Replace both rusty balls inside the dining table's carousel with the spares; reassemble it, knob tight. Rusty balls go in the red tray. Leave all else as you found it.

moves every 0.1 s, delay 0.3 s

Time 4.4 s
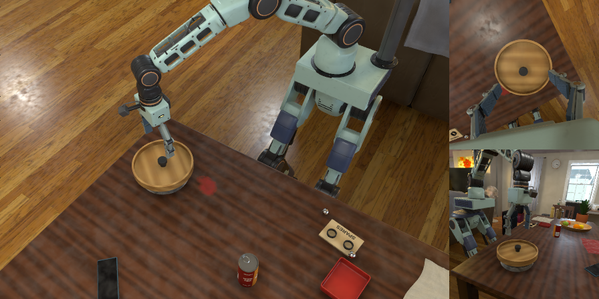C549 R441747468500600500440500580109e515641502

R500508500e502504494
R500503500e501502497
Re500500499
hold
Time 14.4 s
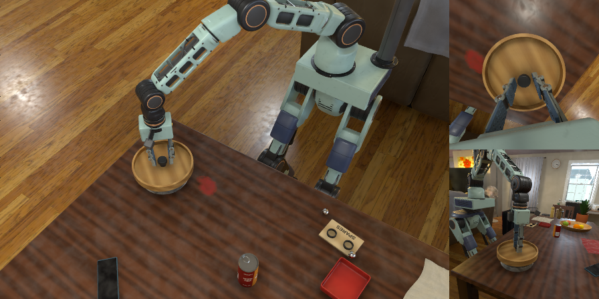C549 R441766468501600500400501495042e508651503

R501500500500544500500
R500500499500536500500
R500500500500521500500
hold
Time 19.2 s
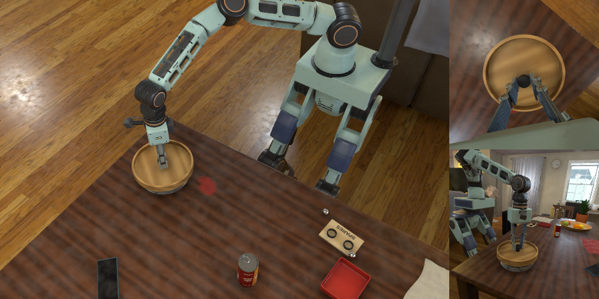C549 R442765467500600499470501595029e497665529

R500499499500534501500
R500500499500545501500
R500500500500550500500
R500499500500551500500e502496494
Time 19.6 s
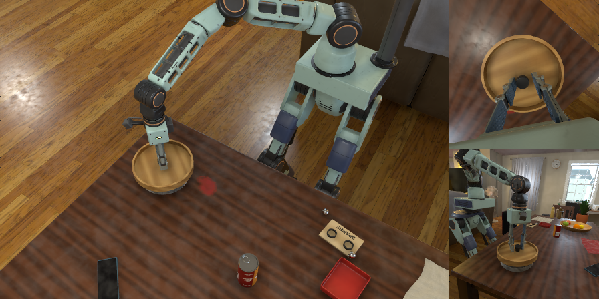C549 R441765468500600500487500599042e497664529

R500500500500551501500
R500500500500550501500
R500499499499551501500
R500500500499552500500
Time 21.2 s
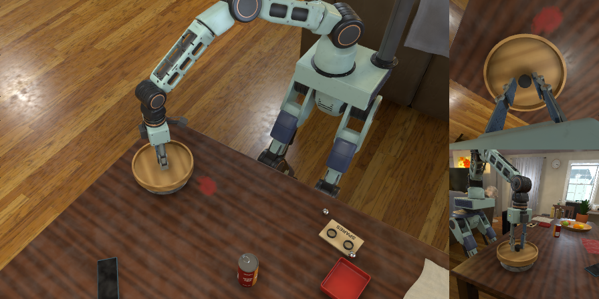C549 R441766468500600500514500401042e504653513

R500500499499551501500
R500500500500550501500
R500500500500551500500
R500500499500551500500
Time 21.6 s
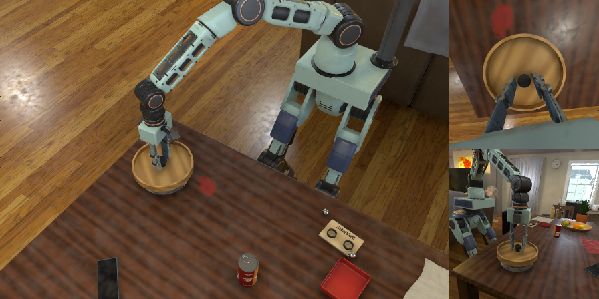C549 R441765468500600500449500414042e505652510

R500500500500551500500
R501500500500552501500e505498491
R500500500500552501500
R500500499500550500500
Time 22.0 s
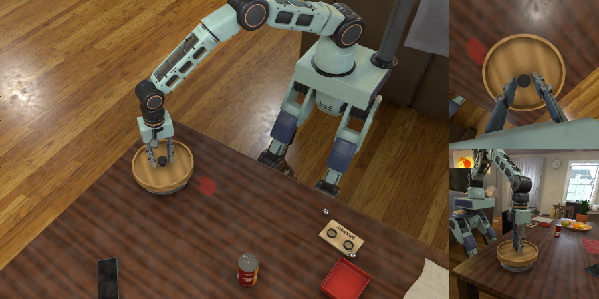C549 R441766468501600500403501475042e508651504

R500500499500549500500
R500500500500544501500
R501500501500537501500
R500500500500521500500
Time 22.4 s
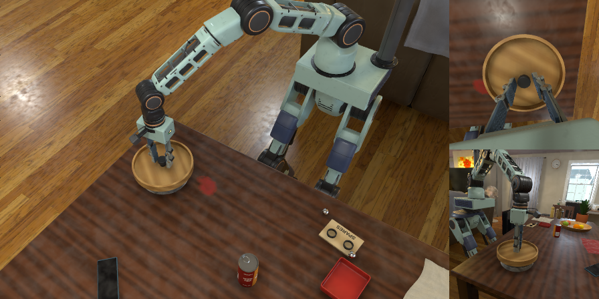C549 R441766468501600500414501551042e510651499

R500500499500507500500
R500500500
R500500500500500500478
R500500500
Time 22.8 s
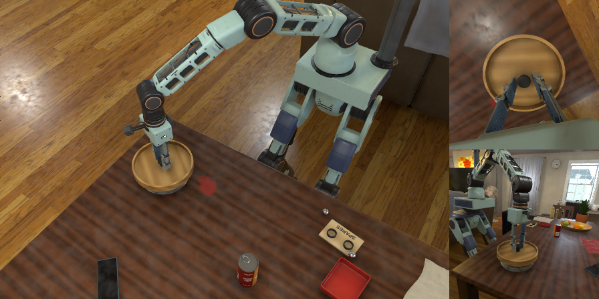C549 R441765468500600500444500583042e512651496

hold
hold
hold
hold
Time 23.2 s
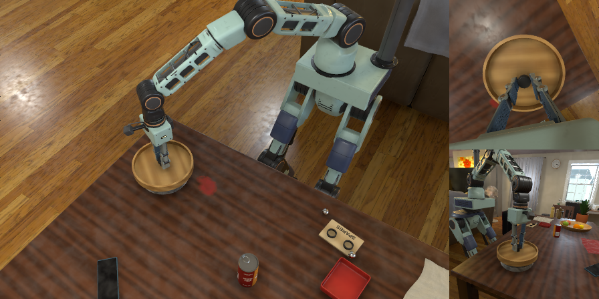C549 R441766468500600500444500583030e512651495

hold
hold
R500501500500487500500
R500501500500473500500
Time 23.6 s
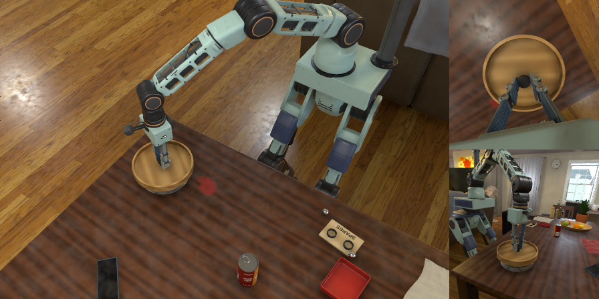C549 R441766468500600500444500583029e512651496

R500502500500461500500
R500502500500452500500e493499513
R500502501500449499500
R500502501501448499500
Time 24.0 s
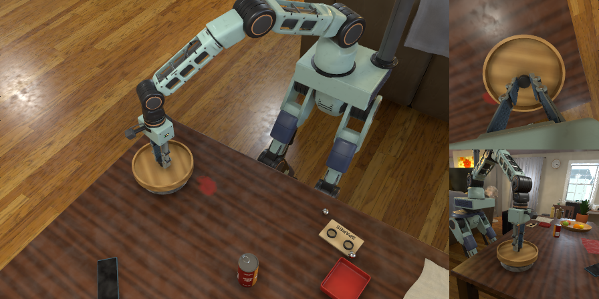C549 R441765468500600500424500565029e512651497

R500502501501446500500
R500502501501446499500
R500502501501447499500e492504515
R500502501501448499500
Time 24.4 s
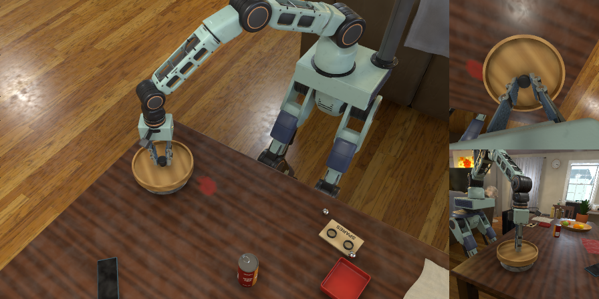C549 R441765468500600500400500492029e509651502

R499503501501447499500
R499503501501447499500
R499503501501446499500
R499503502502446499500
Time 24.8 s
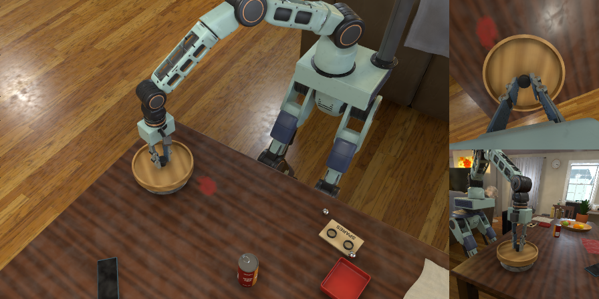C549 R441765468500600499445499417029e506651509

R499503502502447499500
R499503502502447500500e493507511
R499503502502447500500
R499503502503447500500
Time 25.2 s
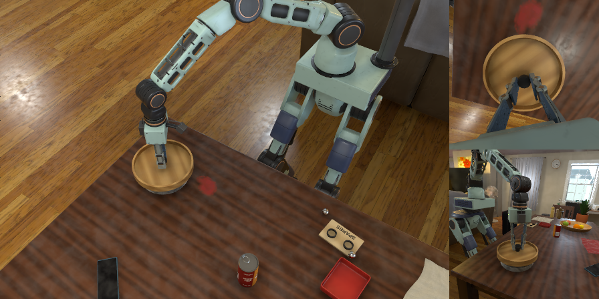C549 R441765468500600498513499401029e504652513

R499503502503447501500
R499503502502447501500e495508509
R499504502502447501500
R499504502502446501500
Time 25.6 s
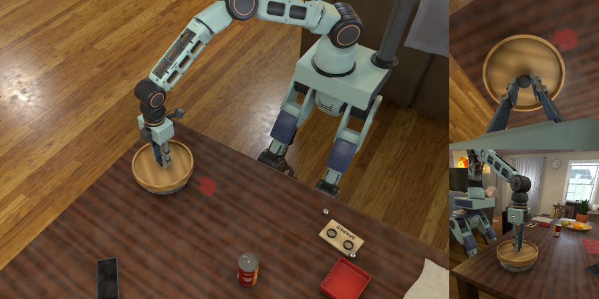C549 R442765468501600499580498440029e501655518

R499504502502447501500
R499504502501447501500
R499504503501447500500e495509511
R499504503501447500500e495510511
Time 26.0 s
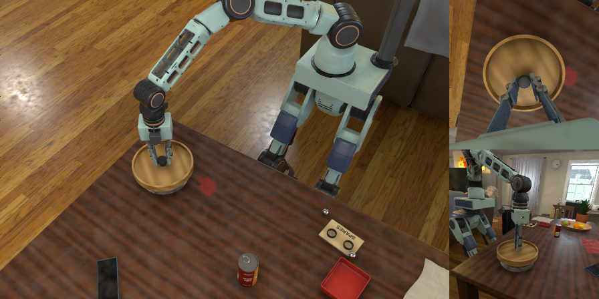C549 R441765467501600500596499527029e499659522

R499504502501447500500e496510510
R499504502501447500500
R499504502501448500500
R499504503501449500500
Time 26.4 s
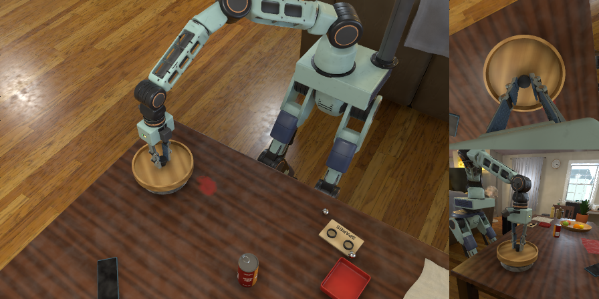C549 R442765467500600500547500588029e497662527

R499504503501457500500
R499504503501470500500
R499504503501484500500
hold
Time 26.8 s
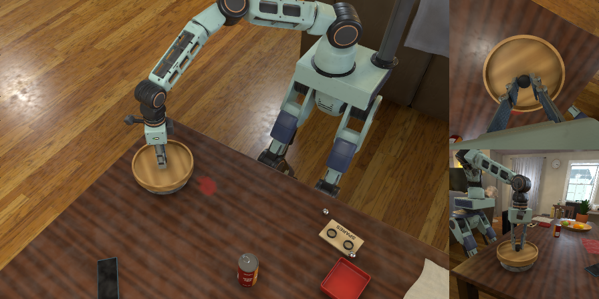C549 R442765467500600499482501598029e497664529

hold
R499501503
R499497503
R499495502
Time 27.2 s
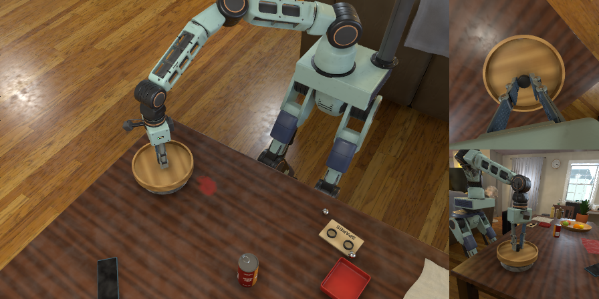C549 R442765467500600499462501592029e496665529

R499496502
R499498502
hold
hold
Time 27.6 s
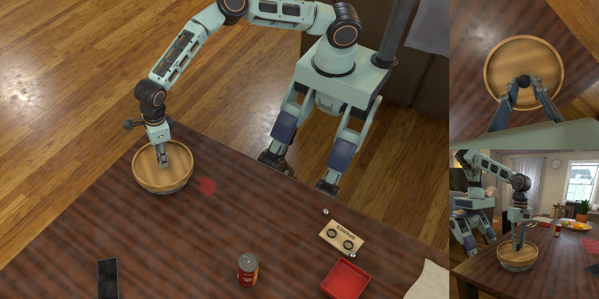C549 R442764467500600500462500592029e497664529

hold
R499499502500514500500
R499498502500529500500e501497500
R499497502500542501500
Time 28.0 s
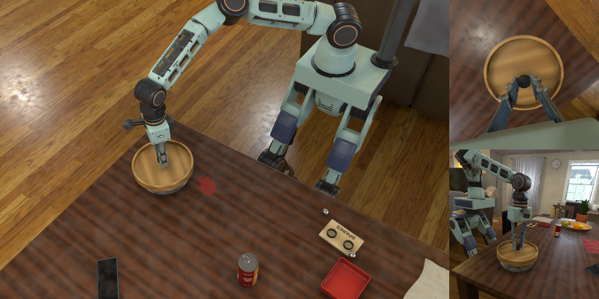C549 R442763467500600500462500592029e497664529

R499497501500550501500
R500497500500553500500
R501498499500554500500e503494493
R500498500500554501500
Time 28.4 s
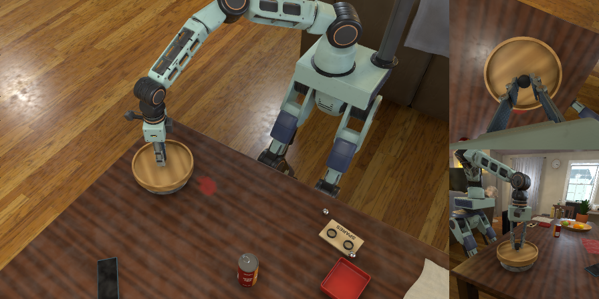C549 R441763468500600500509501600029e497662529

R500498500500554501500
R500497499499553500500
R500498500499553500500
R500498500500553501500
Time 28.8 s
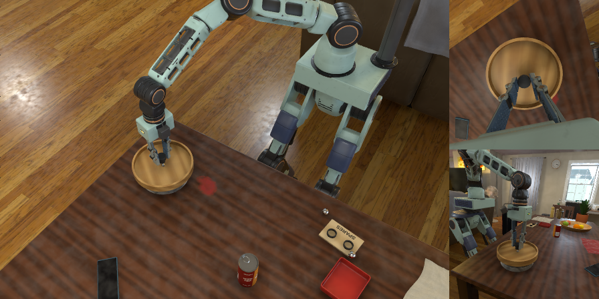C549 R441762468500600500579500561031e499659526

R501497500500553501500e504493492
R501497499500553500500
R500498501499553500500
R500498500499553501500
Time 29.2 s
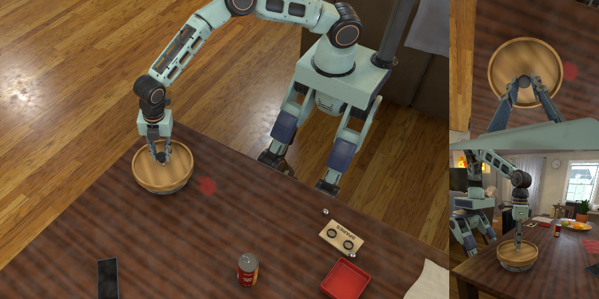C549 R441761468500600500599500484029e501655521

R500498500500552501500
R500497499500546500500
R500497500500538500500
R500495500500524500500
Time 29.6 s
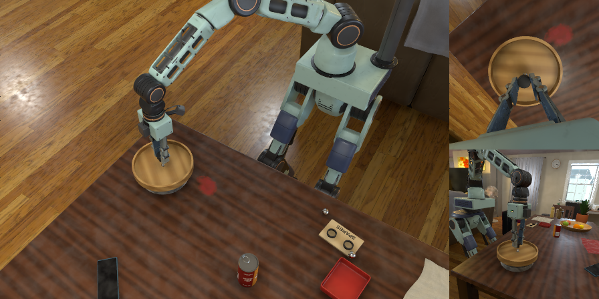C549 R441760468500600500557500418029e503651518

R501493500499513500500
R503490501500510500500
R507488503500512500500
R517491505500515500500e509479506
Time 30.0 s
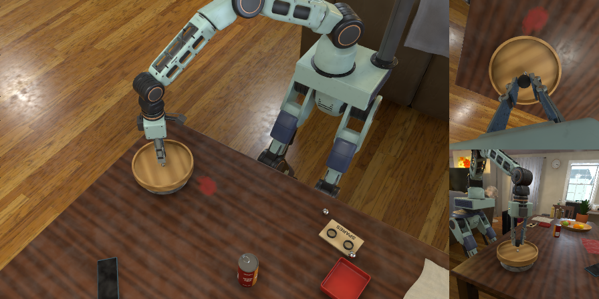C549 R441758468500600500510500401029e505649514

R526496508500517500500e512475508
R531499509500518500500
R533500510500519499500
R534501510500519499500
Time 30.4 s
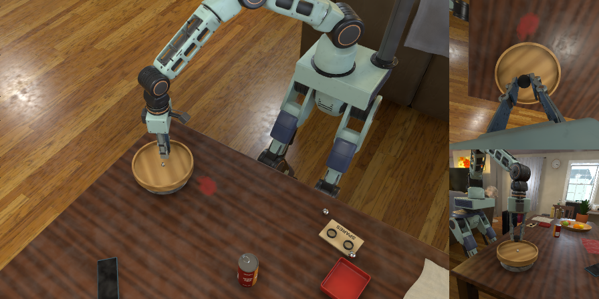C549 R447754470500600500492500400029e508643515

R533501510500519500500
R532501509500519500500
R532501509500519499500
R532502510500519499500
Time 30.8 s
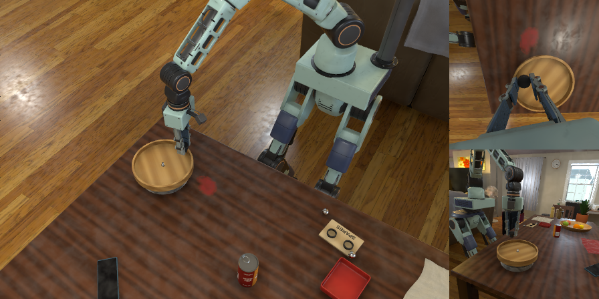C549 R461755474500600500463500407029e515632516

R531505509500519500500
R525514507500519500500
R517525505500518499500
R509535502500517499500
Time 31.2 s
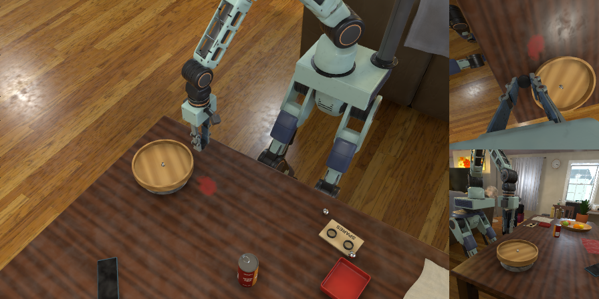C549 R476755478500600500437500422029e524623516

R503540501500516500500
R500533500500512500500
R500524500500508500500
R500516500500504501500e493510497
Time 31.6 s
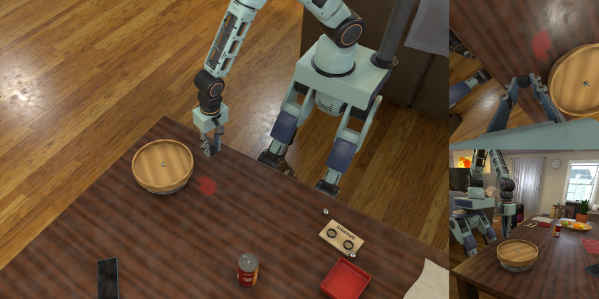C549 R482767480501600500418501442029e524624511

R500512500e494508499
R500508500e496505499
R500506499499500500516e498504498
Re499502499
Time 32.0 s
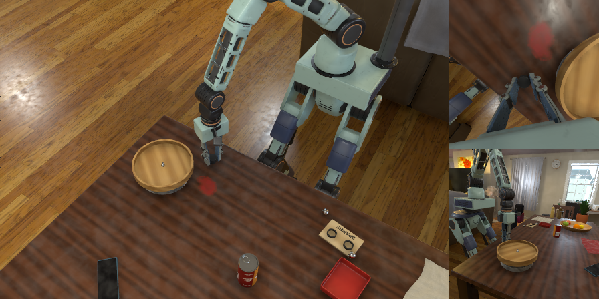C549 R482778480500600500413500451029e519632506

hold
hold
hold
hold
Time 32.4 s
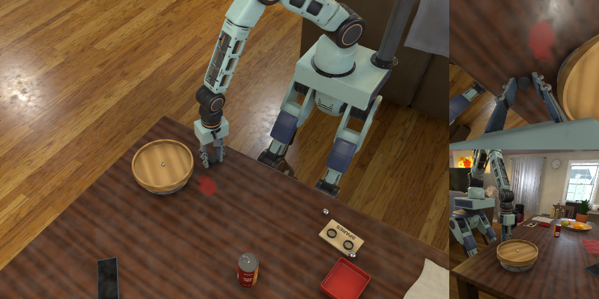C549 R482780480500600499413500451045e518633506

R500494501499502500500
R500486500498504500500
R500477500497506500500
R500469500495509500500
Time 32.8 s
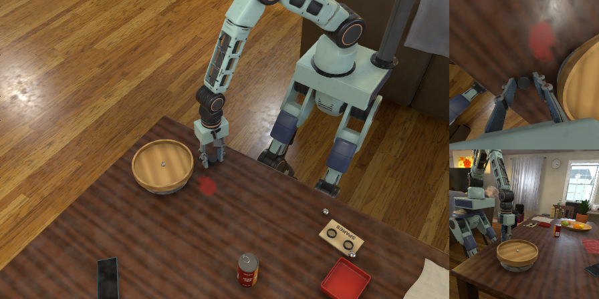C549 R482779480500600499413500452045e518633506

R499462498493512500500
R497460496492514500489
R495468492492515500500
R492479488491516500500
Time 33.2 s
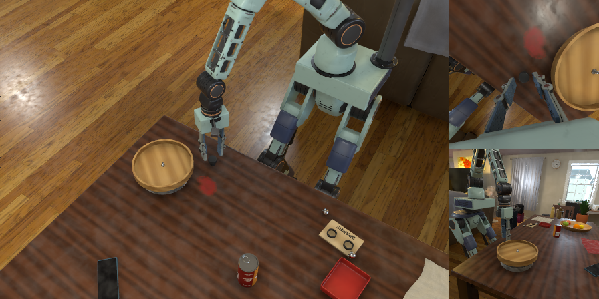C549 R482768480499600493407497462045e522626511

R489490484491516500500
R487496482491516500500
R487500480491516500500
R486500481491516500500
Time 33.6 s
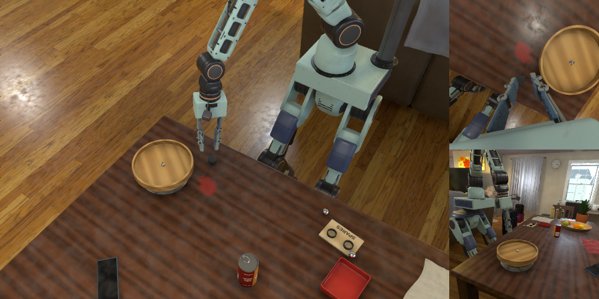C549 R479755476495598481401492486034e528618519

R486500481491516501500
R486500481490516501500
R487500481490515501500
R486499481491515501500
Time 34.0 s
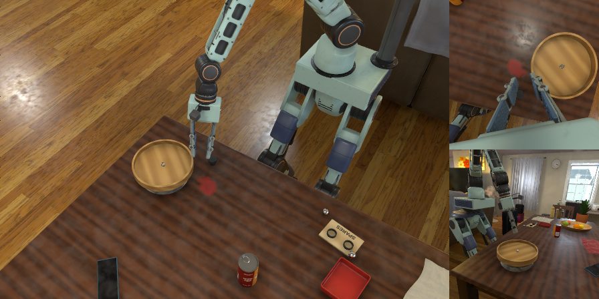C549 R473755467489595470401492512034e526620520

R487501482491516500500
R489503483491515500500
R491505489492514501500
R494506493493511501500
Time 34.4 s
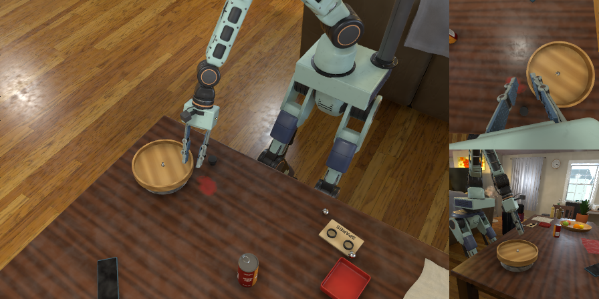C549 R467755459479590461407494536034e523622521

R497507496495508500500
R498506498496506500500
R500505499498504501500
R500503500499502501500
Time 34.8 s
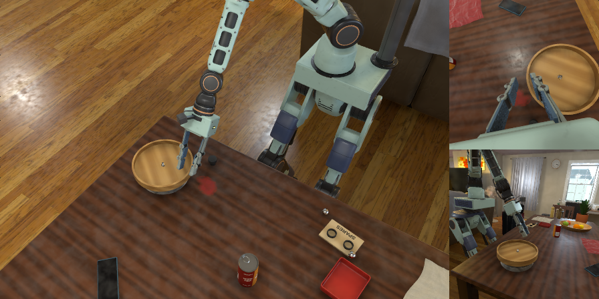C549 R463757455471585457416499554034e518626524

hold
R500501500
hold
hold
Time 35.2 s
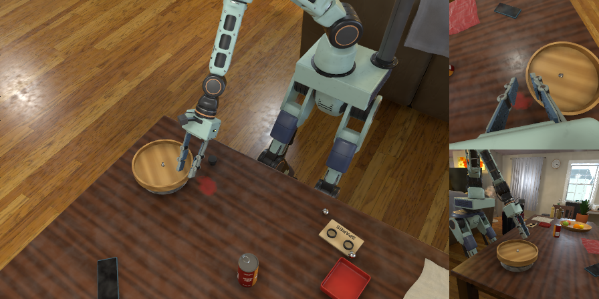C549 R463759454468584456419500558034e515629527

R500504501
R499509502500500500492
R498513503
R498513503
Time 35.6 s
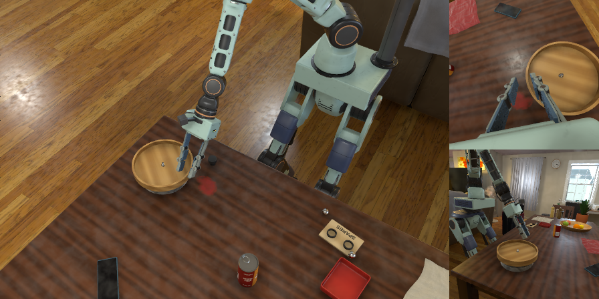C549 R463760454468584456419500558034e515629527

R500512502
R500510500
R500507500
R500504500
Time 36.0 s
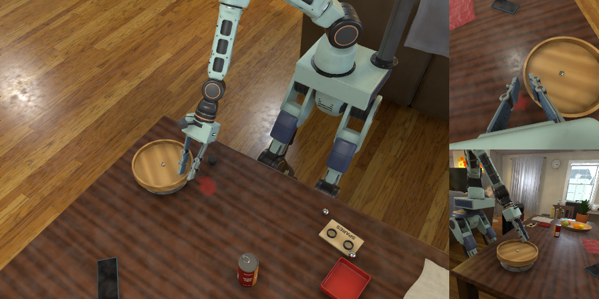C549 R462765456468584456419500558026e511633529

hold
hold
R500501500500500499474
hold
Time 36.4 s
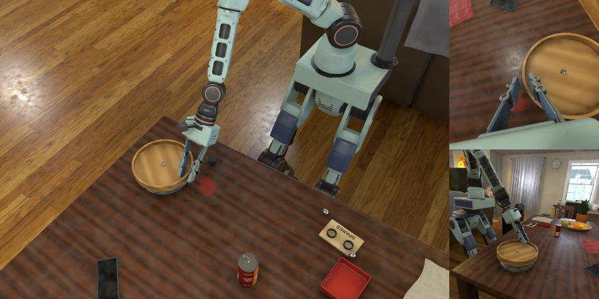C549 R462767455468584456419499558026e509636529

hold
hold
hold
hold
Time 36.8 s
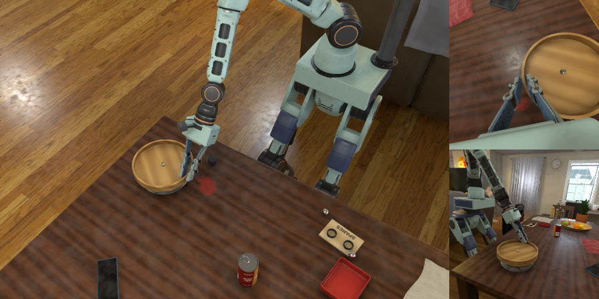C549 R462768456469584456419500558009e509636529

hold
hold
R501495500
R501490500
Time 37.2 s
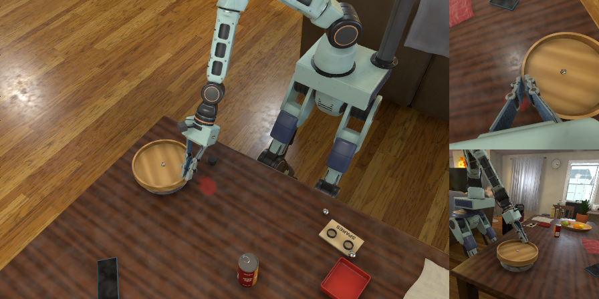C549 R462768456469584456419500558006e509636529

R501486500500500501500
R501482499
R502475497
R506471492500498501500
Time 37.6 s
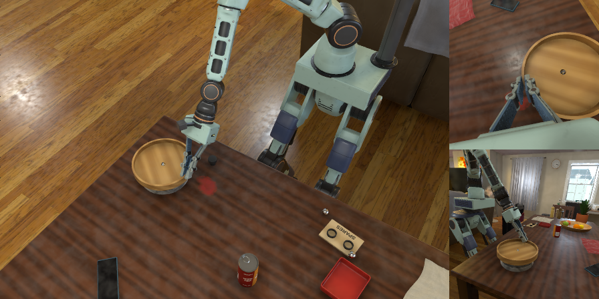C549 R462765456469584455419501558006e510635530

R516477479500495501500
R525488466501493501500
R531497459501491501500
R532500457500490501500
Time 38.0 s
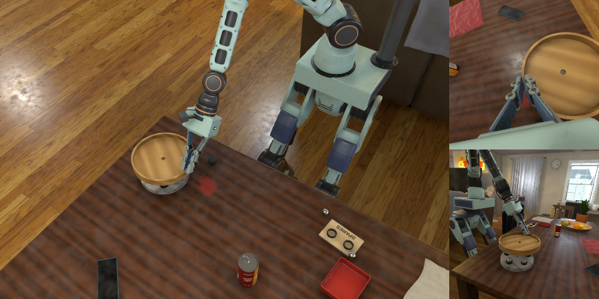C549 R466754451470584454417501555006e518626526

R531501459500491501500
R532502458500491500500
R533505458500491500500
R530510461500491501500
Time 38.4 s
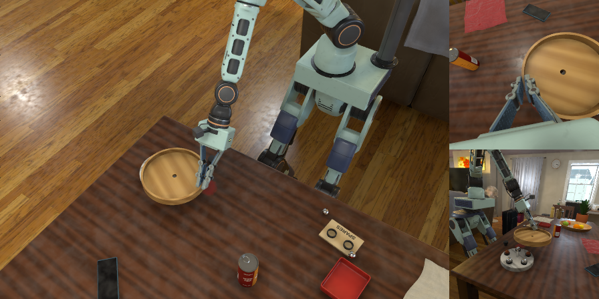C549 R479754433476584451410500543006e522625513

R525522468500493501500
R518534477500495501500
R509537487e480532489
R503533496499499500500e481529495
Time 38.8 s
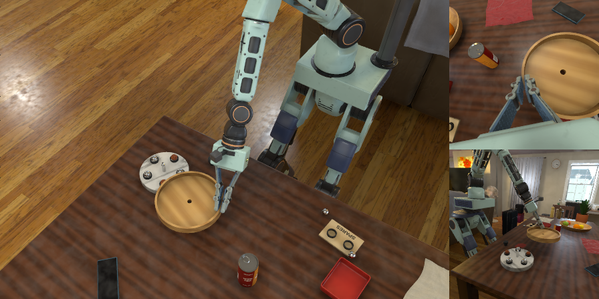C549 R491758417483584449405500532006e524628504

R499524501
R500516501
R499511501
R499508501
